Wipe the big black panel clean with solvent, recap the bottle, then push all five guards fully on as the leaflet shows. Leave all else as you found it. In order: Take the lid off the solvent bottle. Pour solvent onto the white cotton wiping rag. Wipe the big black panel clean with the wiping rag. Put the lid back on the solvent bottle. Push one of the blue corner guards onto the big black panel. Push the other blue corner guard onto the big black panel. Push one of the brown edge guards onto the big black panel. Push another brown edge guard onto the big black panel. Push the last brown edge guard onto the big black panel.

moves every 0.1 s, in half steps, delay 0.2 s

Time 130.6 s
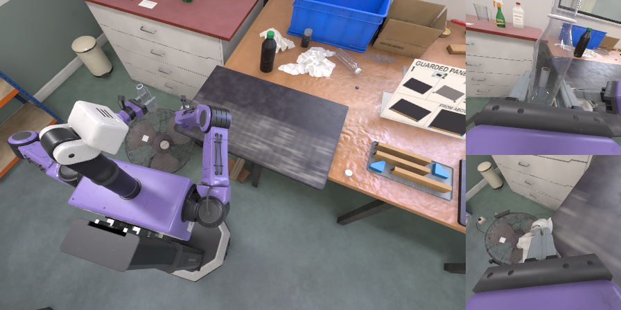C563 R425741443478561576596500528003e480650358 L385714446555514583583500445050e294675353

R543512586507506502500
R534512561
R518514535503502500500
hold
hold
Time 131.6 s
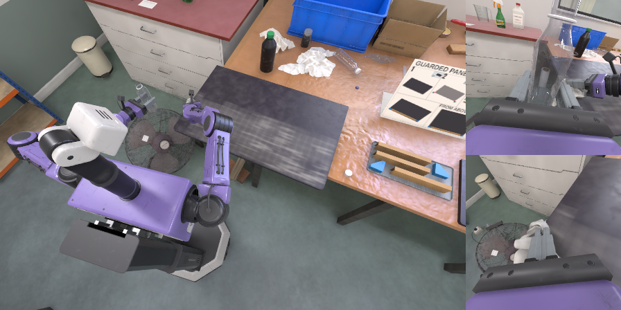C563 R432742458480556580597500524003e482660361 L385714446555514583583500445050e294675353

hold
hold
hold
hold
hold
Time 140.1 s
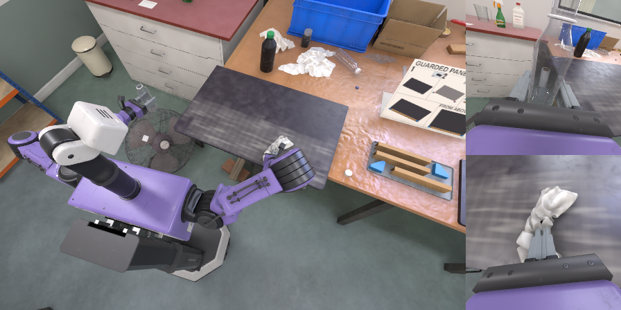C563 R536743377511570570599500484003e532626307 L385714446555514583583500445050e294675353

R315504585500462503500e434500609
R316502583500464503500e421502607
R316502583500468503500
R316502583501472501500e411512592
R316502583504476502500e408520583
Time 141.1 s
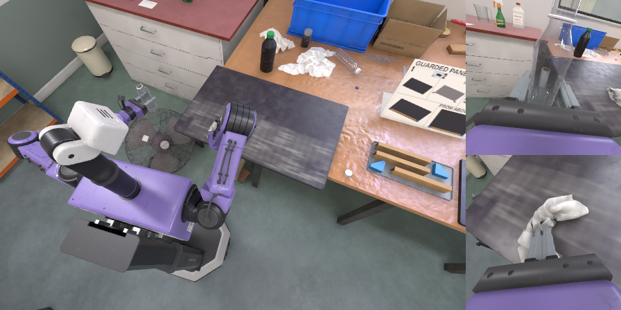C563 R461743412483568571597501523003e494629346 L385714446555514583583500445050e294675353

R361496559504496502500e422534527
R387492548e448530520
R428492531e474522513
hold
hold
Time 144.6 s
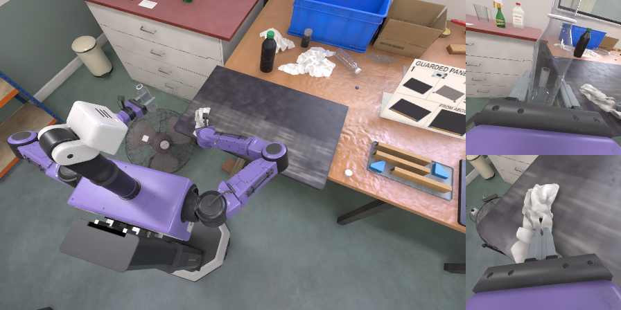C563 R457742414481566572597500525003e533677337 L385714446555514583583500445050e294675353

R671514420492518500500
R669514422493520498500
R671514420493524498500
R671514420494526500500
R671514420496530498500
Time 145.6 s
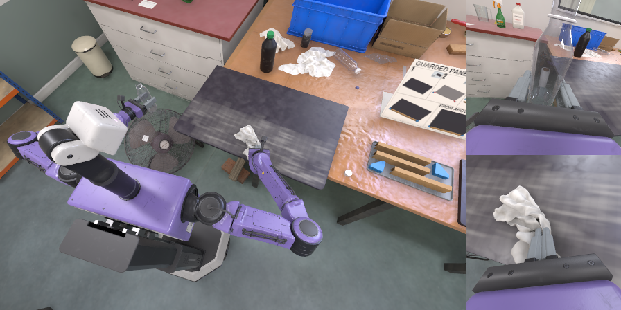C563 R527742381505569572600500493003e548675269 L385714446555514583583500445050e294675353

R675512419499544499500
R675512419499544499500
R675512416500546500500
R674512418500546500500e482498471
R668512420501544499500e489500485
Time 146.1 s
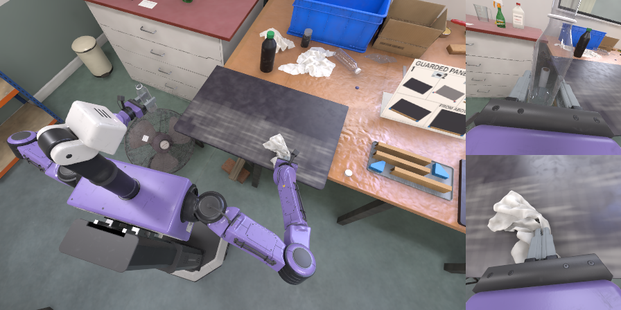C563 R566742363528568567592500461003e539675248 L385714446555514583583500445050e294674353

R656514425500540497500
R636514433500536497500
R613514443500530497500
R574514462
R541514479
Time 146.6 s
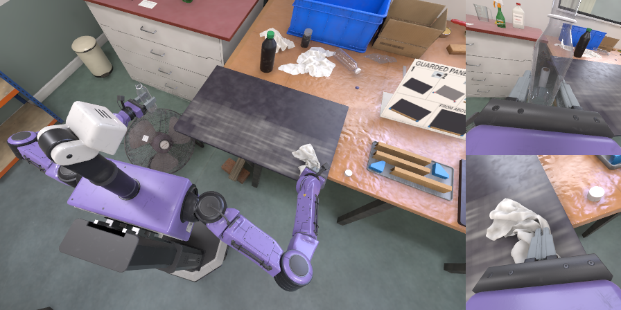C563 R596742348546566559578500438003e537675246 L385714446555514583583500445050e294675353

hold
hold
hold
R487512453497502503500
R461512419496500504500
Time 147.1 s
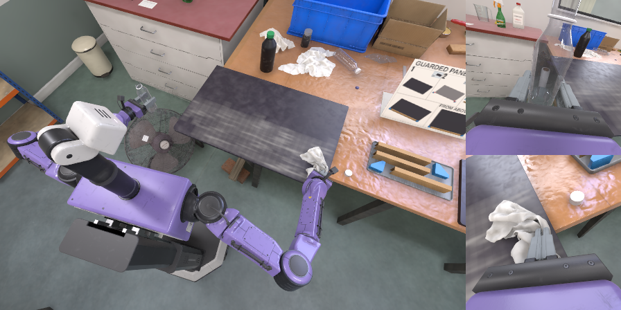C563 R600742346549565558576500435003e537675246 L385714446555514583583500445050e294675353

R418512437494488505500
R393512498493478507500
R427512569496480504500e524496527
R494512600499492501500
R569512564501510499500
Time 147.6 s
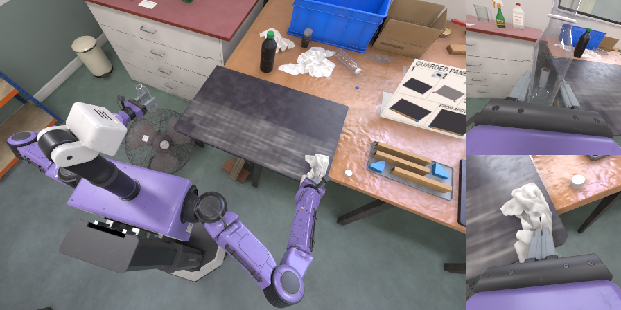C563 R586742340543568560581499442003e530673238 L385714446555513583583500445050e294675353

R606512501501522499500
R574512430500522500500
R510512399497510503500
R435512435496492504500
R398512498494478505500
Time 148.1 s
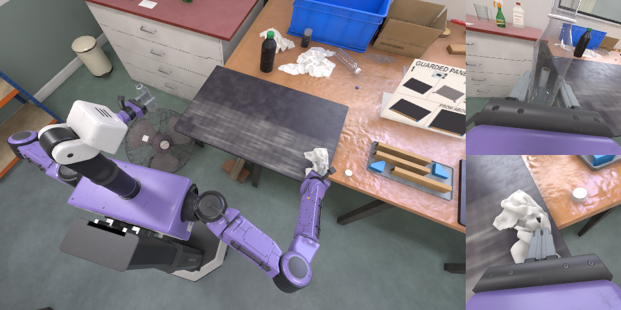C563 R598742343548566557577500436003e536674245 L385714446555514583583500445050e294675353

R430512569496480504500
R494512600499492501500
R569512564501510499500
R606512501503524500500
R576512429e485494481
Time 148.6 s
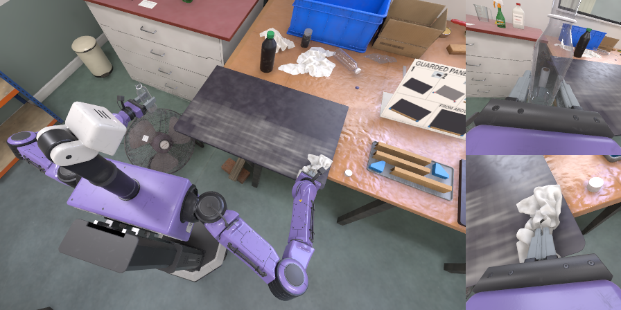C563 R589742349543567560581499442003e535675244 L385714446555514583583500445050e294675353

R512512400497510503500e457480447
R437512433494492503500e453476445
R398512498493478504500
R430512569
R494512600499492501500
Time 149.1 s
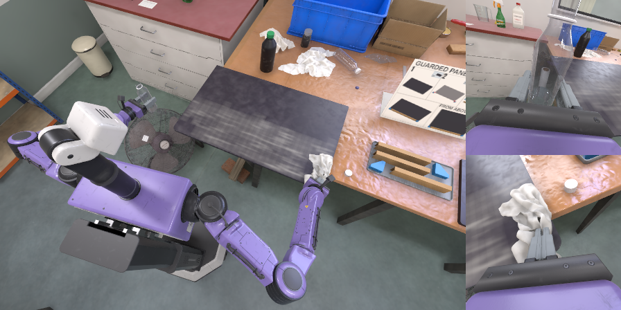C563 R589742337546567558579499439003e530672237 L385714446555514583583500445050e294675353

R568512565503512500500
R606512501504524499500
R574512430
R519504393497512503500
R486470407e448462439 Le499500499
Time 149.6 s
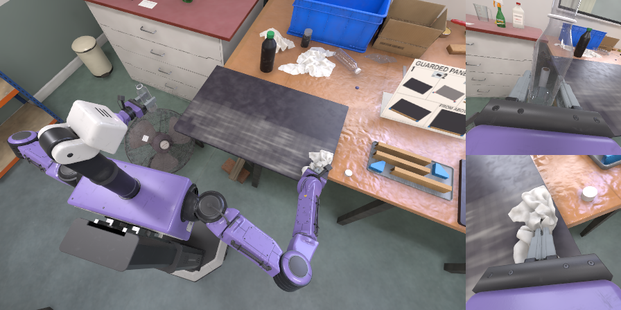C563 R596742347547566558578500437003e536675245 L385714447555514583583500445050e294675353

R489428443e458446457
R502384479499502501500e470444473
R506364492e475452482
R504364496500502500500e475462482
R497376500e482470489
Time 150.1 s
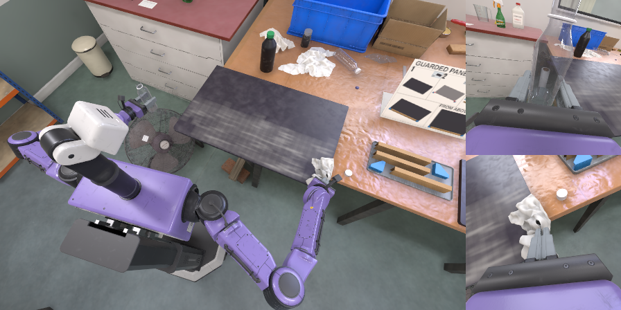C563 R596727333549568555575500434003e527666235 L385714446555514583583500445050e294675353

R475414517500494500500
R449454533499486501500
R430504545499480501500
R423544543499478501500
R425584539499480501500
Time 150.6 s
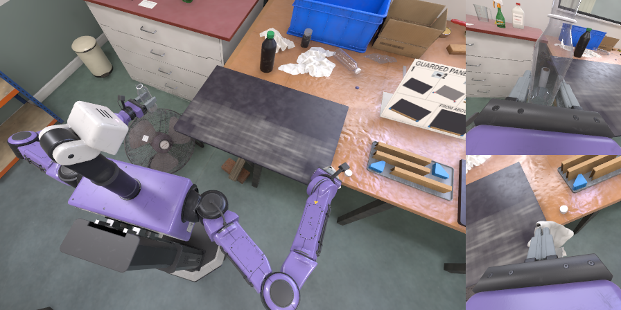C563 R590710337545569557579499438003e524662233 L385714446555514583583500445050e294675353

R429610532500482503500e518516514
R441622527500484503500e522522515
R451618520499486501500e526526522
R465596515e523530519
R473572511500492500500
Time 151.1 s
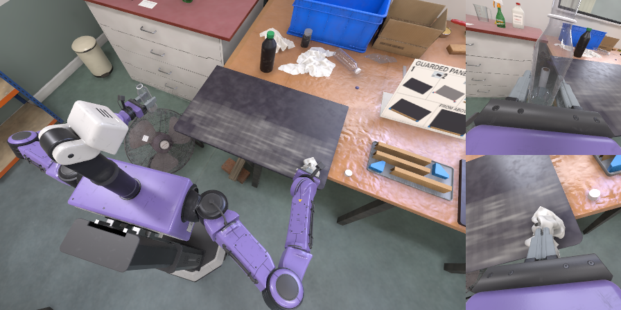C563 R576732344536569562586500450003e528666236 L385714446555514583583500445050e294675353

R461550517500490500500
R442538526499484501500
R425522533499480501500
R423512535497480503500
R442512526497484503500
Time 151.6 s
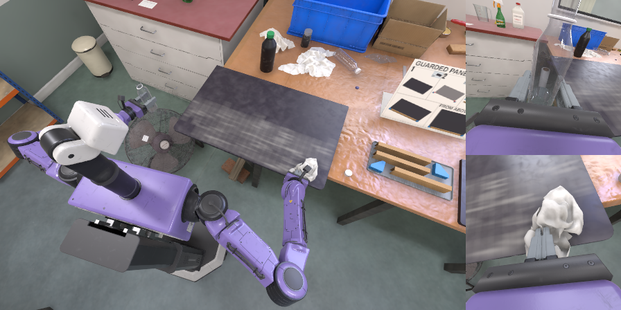C563 R568742348532569565590499456003e530670238 L385714446555514583583500445050e294675353

hold
hold
hold
hold
R462510518497490503500
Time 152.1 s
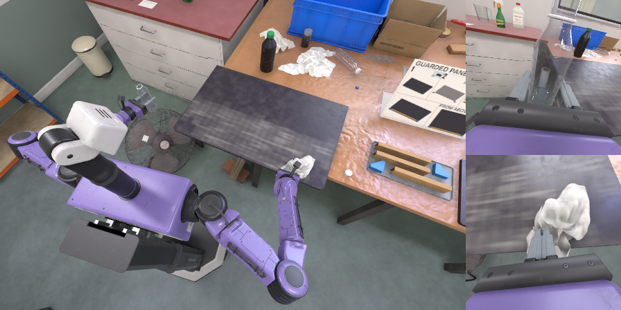C563 R559742352527569567593499464003e532671239 L385714446555514583583500445050e294675353

R429510535496480504500
R402510546496472504500
R400510548496472504500
R387510551496468504500
R373510559497464503500
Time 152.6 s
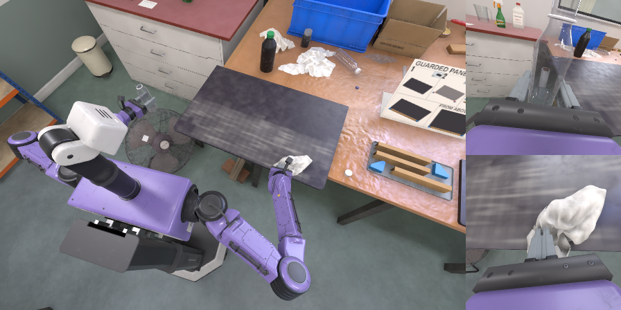C563 R546742358518570569597499476003e535671243 L385714446555514583583500445050e294675353

R352510569497460503500
R339510576497458503500
R332510577497458503500
R332512577497460503500
R332512577497462503500
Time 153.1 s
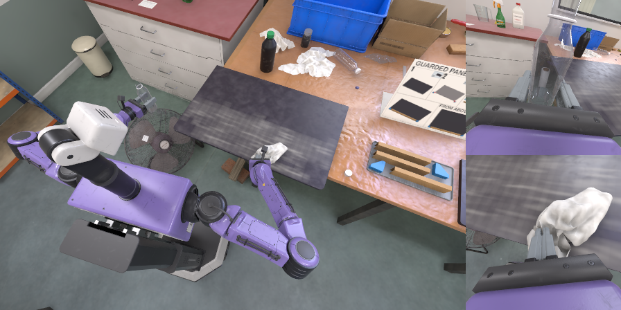C563 R516742372498571570600499503003e545674260 L385714446555514583583500445050e294675353

R332512577499466501500e526504692
R331512578499470501500e509510697
R329512577500476503500
R329512577501480504500
R331512578503484503500
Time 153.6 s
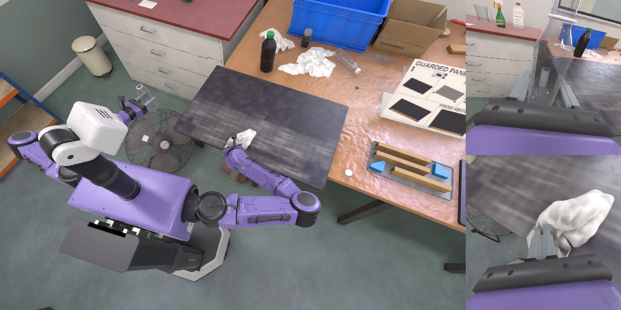C563 R481742388482571569596499526003e550676298 L385714446555514583583500445050e294675353

R332512577503486503500
R332512577503490503500
R339514573503494503500
R349514569
R370514559501500504500
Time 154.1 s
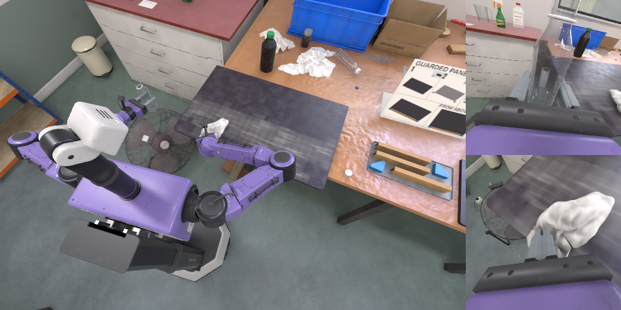C563 R447742404475568569594499535003e534679335 L385714446555514583583501445050e294675353

R393514549
R433514536500502503500
R474514521
R524514500e519508485
R563514478494500500500e553504460
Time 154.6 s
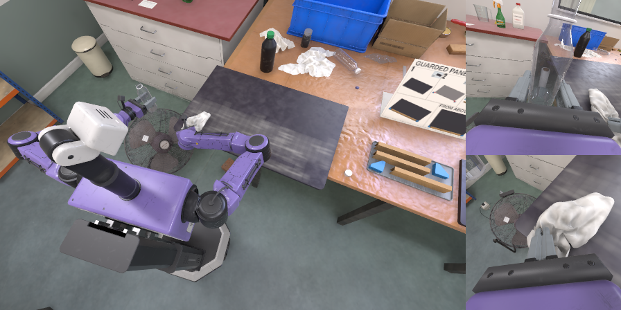C563 R427742414474566571594500534003e517682349 L385714446555514583583500445050e294675353

R604514457493500498500
R633514441490502498500
R655514430490504498500
R666514424489506497500
R671514420490510498500
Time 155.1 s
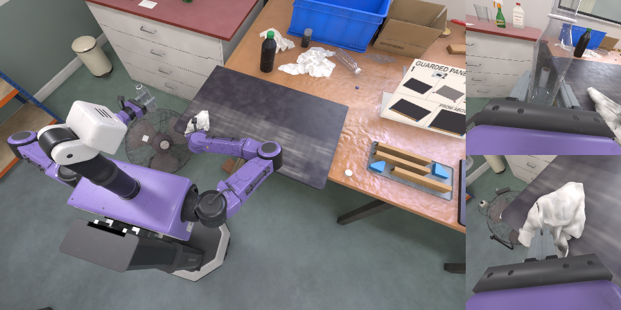C563 R446742406474567570594500535003e534680335 L385714446555514583583500445050e294675353

R672512419490514498500
R672512419490518498500
R674512420490522498500
R675512422493526498500
R676512421494530500500
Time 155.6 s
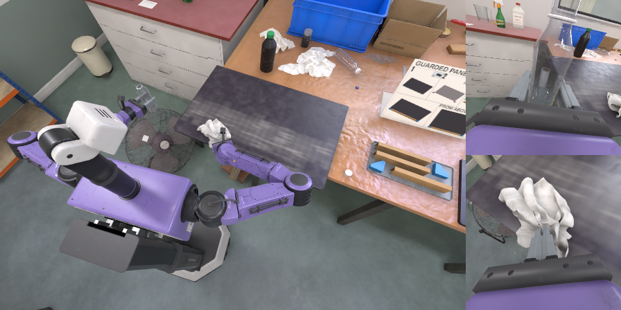C563 R482742389481570569597500526003e550675298 L385714446555514583583500445050e294675353

R677512418496534501500
R677510418496538501500
R678510419497542500500e449490357
R678510419496546498500
R679510418497548500500
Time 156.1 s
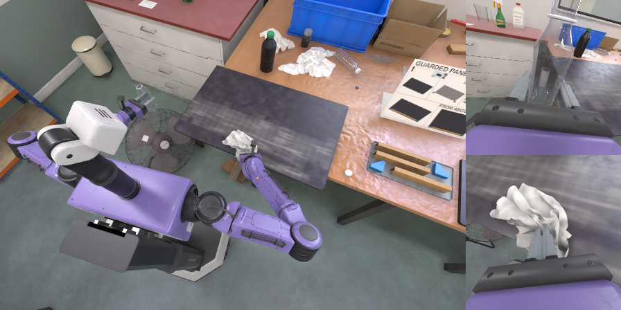C563 R517742372498570571600501503003e545674259 L385714446555514583583500445050e294675353

R681510417497550500500
R682510415500550500500
R681510417499550499500
R674510418500548497500e471494465
R662510423499546499500
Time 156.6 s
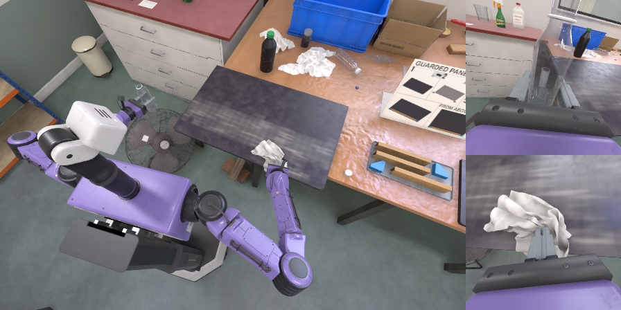C563 R554742356521570568595501470003e534671242 L385714446555514583583500445050e294675353

R641510432500540500500
R617510442500532500500
R577510460500522500500
R544510477
hold
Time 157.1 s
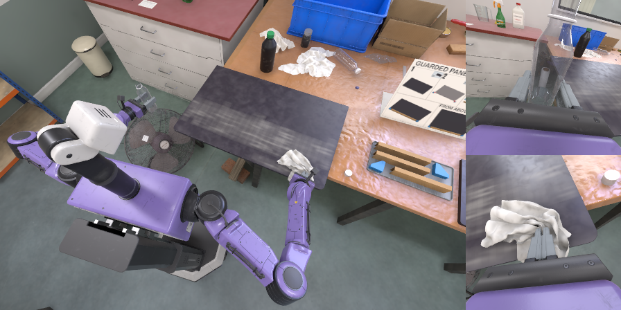C563 R580742343539569562585500447003e531671238 L385714446555514583583500445050e294675353

hold
hold
hold
hold
hold
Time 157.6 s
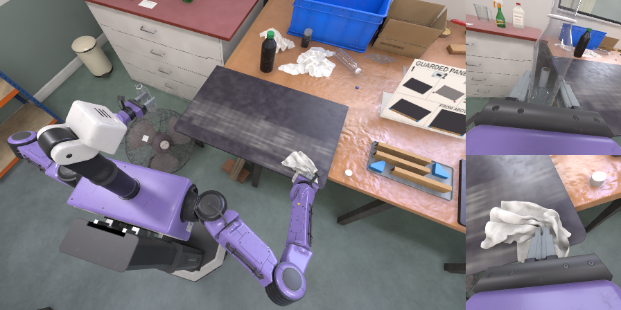C563 R582742342540568561584500445003e530671238 L385714446555514583583500445050e294675353

R515510516
R518510535
R492510548497496500500
R452510552499486501500
R405510556499476501500
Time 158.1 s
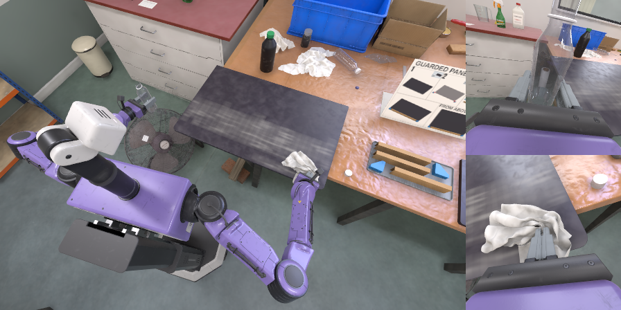C563 R583742346540569561584500445003e533672241 L385714446555514583583500445050e294675353

R373510562497468503500
R349510572496460504500
R338510577496456504500
R331510581496454504500e543496559
R325510581496454504500
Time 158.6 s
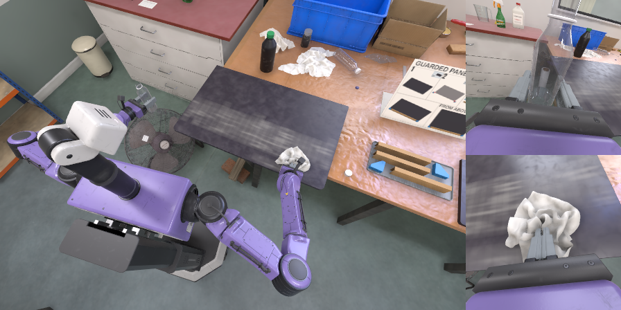C563 R561742358528569567593499463003e535674244 L385714446555514583583500445050e294675353

R325510581496456504500
R325510581496456504500
R326510580497458503500
R326510580497460503500
R326510580497464503500
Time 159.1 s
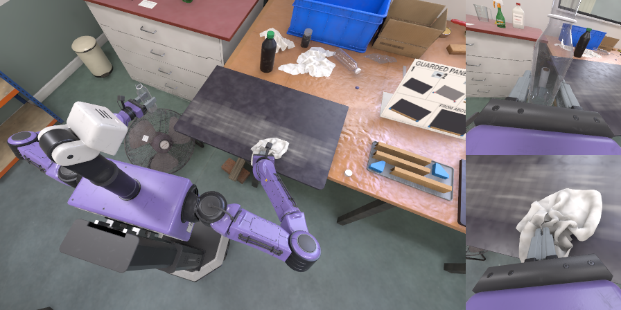C563 R522742377503570571600499497003e547674264 L385714446555514583583500445050e294675353

R326510580497466503500
R326512580500470503500
R328512578501474501500e477508691
R328512578503478503500e456516686
R326512580501482501500e435526681
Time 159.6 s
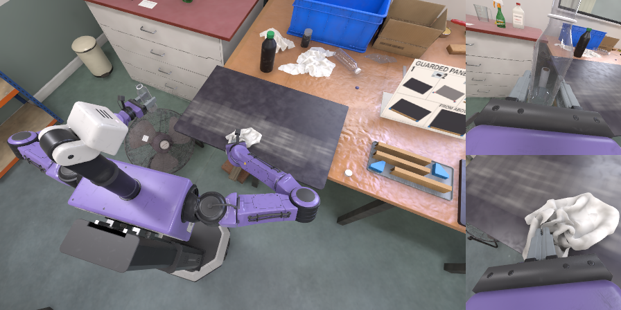C563 R486742394486570570598499520003e550674301 L385714446555514583583500445050e294675353

R326512580503486503500e415528672
R326512580503490503500
R335512574
R345514571500496503500
R365514560501498504500
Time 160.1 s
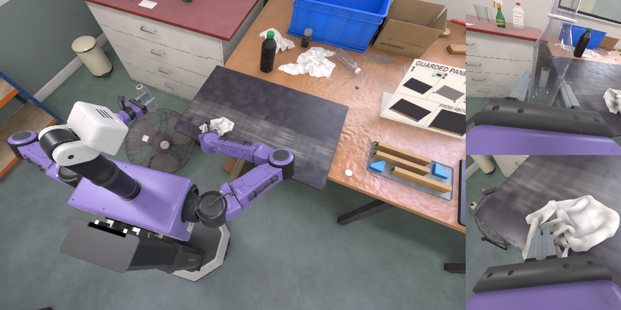C563 R450742410479567571596499529003e533678336 L385714446555514583583500445050e294675353

R387514554503500503500
R415514564503502503500
R434514579501504501500
R446514595503502503500
R457514593504500504500
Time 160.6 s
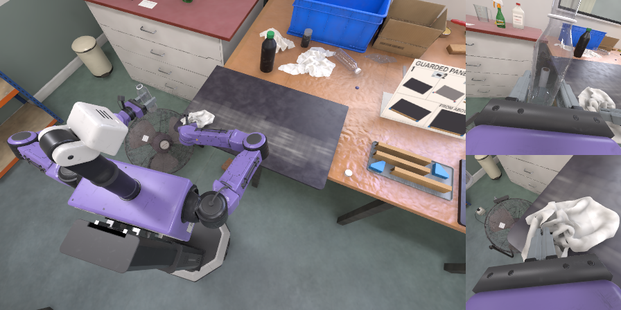C563 R428742424479565573596499529003e513681352 L385714446555514583583501445050e294675353

R499514555501502504500
R546514509496506501500
R598514468492512500500
R631514445490514498500
R655514432490512498500
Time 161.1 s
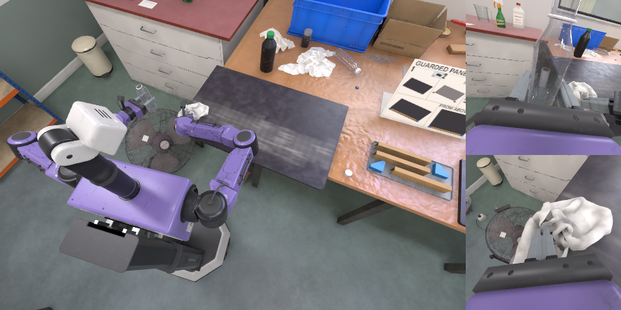C563 R426742434479563575596500527003e507683354 L385714446555514583583500445050e294675353

R665514426490508498500e624486404
R671514423490508498500e623484386
R671514420490508498500e611488372
R671512420492512500500
R672512419492514500500
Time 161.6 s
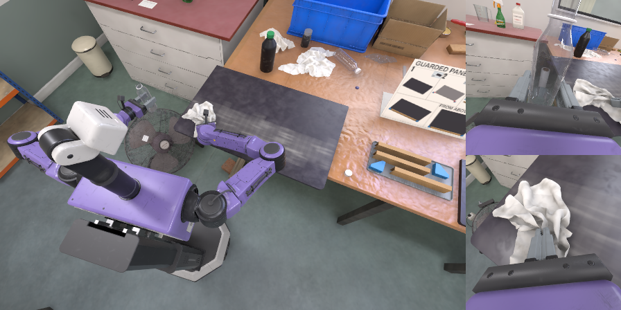C563 R461742418485566574598500520003e536679333 L385714446555514583583500445050e294675353

R674512420492518500500
R674512420492520500500
R674512420493524501500
R674512420493526501500
R674512420494530500500
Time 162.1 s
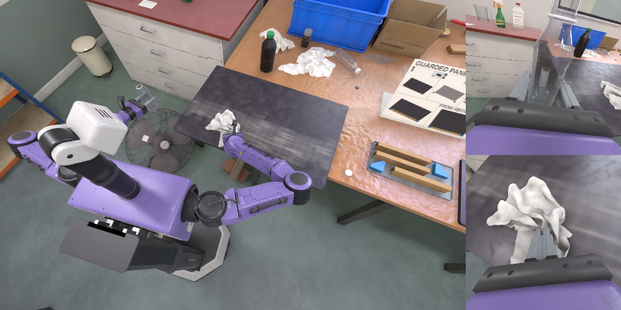C563 R497742401493568573600500509003e550675300 L385714446555514583583500445050e294675353

R674510418496532501500
R675510419497536500500
R677510418497538500500
R677510418497540500500
R677510418499542501500e470496414
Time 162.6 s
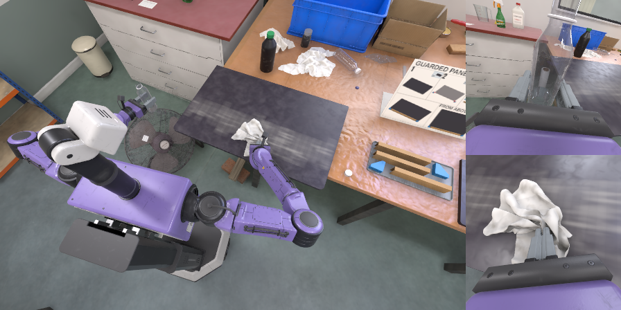C563 R532742385509569572599500487003e548674270 L385714446555514583583500445050e294675353

R677510418500544500500e471494429
R675510416500544500500e474490442
R677510415499544499500
R677510415499544499500
R671510417501542499500
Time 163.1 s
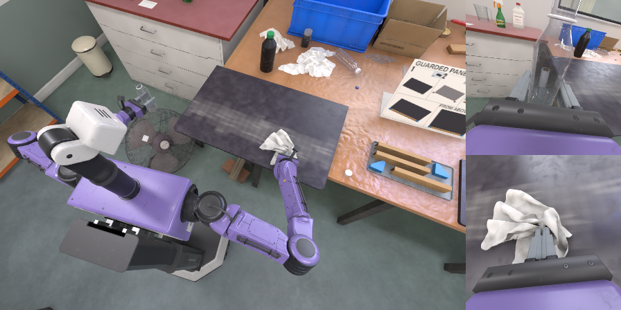C563 R568742368530568567591500459003e542673254 L385714446555514583583500445050e294675353

R659510423503540497500
R638510431503536497500
R615510442500532497500
R575510461
R542510478499512501500
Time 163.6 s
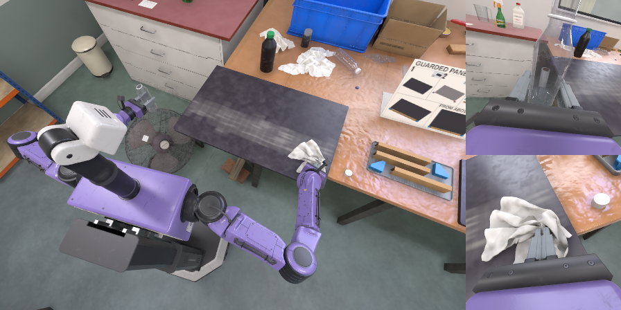C563 R598742354548565559578500437003e540674251 L385714446555514583583500445050e294675353

hold
hold
hold
R515510513499506501500
R516510529499508501500
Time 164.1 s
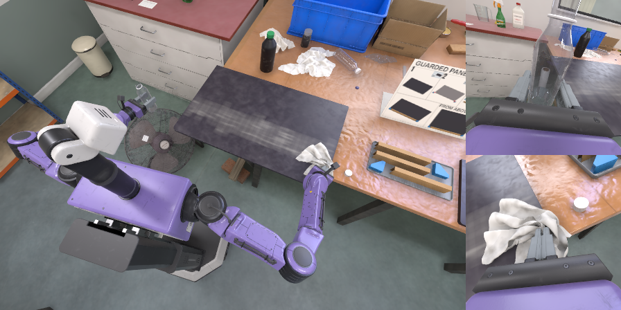C563 R603742351550565557575500433003e540674251 L385714446555514583583500445050e294675353

R491510543497498503500
R451510550497484503500
R407510555496472504500
R373510562496466504500
R351510571496464504500e509494516
